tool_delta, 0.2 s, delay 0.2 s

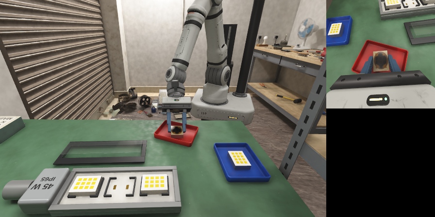R 47 339 513, -1 70 -72, -100 0 2, 43. Base. Camera 362, 0 44 90, 100 1 0

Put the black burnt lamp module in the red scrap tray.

R498500501500500500511 B500500500
